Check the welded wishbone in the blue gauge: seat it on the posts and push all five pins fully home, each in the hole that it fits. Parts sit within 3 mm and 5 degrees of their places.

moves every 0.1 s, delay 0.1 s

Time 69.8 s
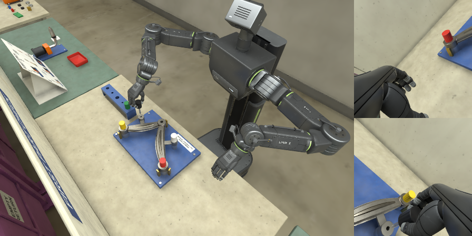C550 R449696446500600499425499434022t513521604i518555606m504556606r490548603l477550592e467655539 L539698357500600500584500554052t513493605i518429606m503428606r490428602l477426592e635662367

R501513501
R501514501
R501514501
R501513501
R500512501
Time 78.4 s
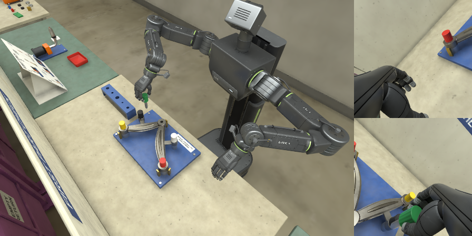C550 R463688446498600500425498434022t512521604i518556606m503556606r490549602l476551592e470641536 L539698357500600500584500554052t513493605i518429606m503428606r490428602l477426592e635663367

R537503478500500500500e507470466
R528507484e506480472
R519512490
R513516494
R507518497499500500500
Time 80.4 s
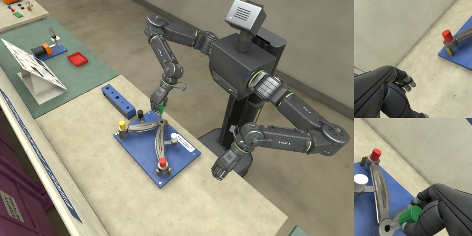C550 R477697437498600499425498434022t512521604i518556606m503556606r490549602l476551592e471636524 L539698357500600500584500554052t513493605i518429606m503428606r490428602l477426592e635663367

R501514501
R501514501
R501513501500500500500
R501513501e499504495
R501513501t502520494i499486495m501491496
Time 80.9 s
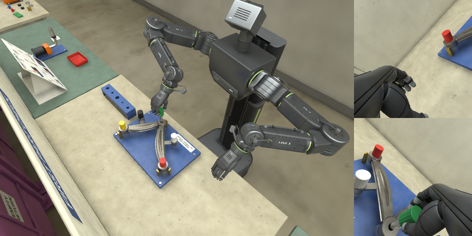C550 R477703437498600499425498434022t512521604i518556606m503556606r490549602l476551592e470639522 L539698357500600500584500554052t513493605i518429606m503428606r490428602l477426592e635663367

R500513502
R500515502
R500517502
R500519501
R500519501
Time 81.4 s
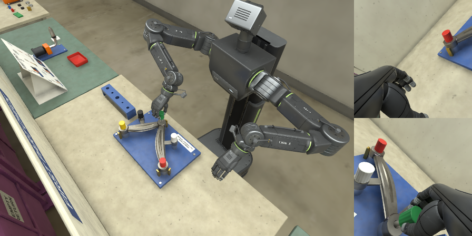C550 R477710437498600500425498434022t512521604i518555605m503556605r490549602l476551592e469642520 L539698357500600500584500554052t513493605i518429606m503428606r490428602l477426592e635663367

R500518501
R501516502
R501511502
hold
hold
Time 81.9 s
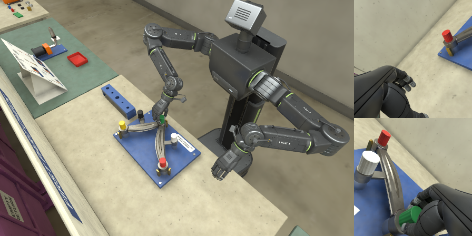C550 R477716437498600499425498434022t512521604i518555605m503556605r490549602l476551592e468646519 L539698357500600500584500554052t513493605i518429606m503428606r490428602l477426592e635663367

hold
Rt502516496i499490497m501494498
R500500501t501505499i500497499m500498499
Rt500499500i500501500m500501500r500501500l500501500
Rt500499500i500501500m500501500r500502500l500502500
Rt500499500i500502500m500502500r500503500l500503500
R501498502t500498500i500502500m500502500r500503500l500503500
R501491502t500495500i500506500m500505500r500507500l500507500
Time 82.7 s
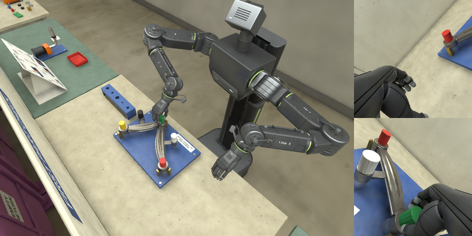C550 R477716437498600499425498434027t512518604i518558605m503558605r490552602l476554592e468646519 L539698357500600500584500554052t513493605i518429606m503428606r490428602l477426592e635663367

R500482502t500491500i500511500m500510500r500512500l500513500e503487503
R500468502t501488500i500514500m500514500r500516501l499519500e505479506
R500457504r500512501l500514500e507474511
R498448512r500511500l501507499
R495446523l501502499
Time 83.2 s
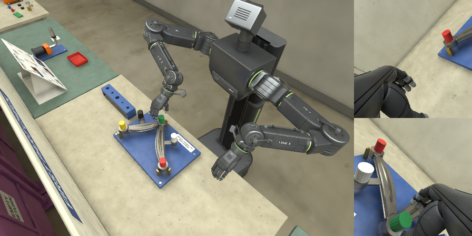C550 R477703438498600499425498434055t513505604i518573606m503573605r490570603l476575592e470638523 L539698357500600500584500554052t513493605i518429606m503428606r490428602l477426592e635663367

R492454533
R490465539
R491476536l500503499
R493485528
R497492517t500501500
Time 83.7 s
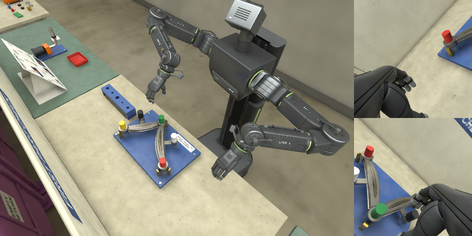C550 R473689451498600499425498434056t513504604i518573606m503574605r490574602l477573592e473635541 L539698357500600500584500554052t513493605i518429606m503428606r490428602l477426592e635663367

hold
R500499503
hold
hold
hold
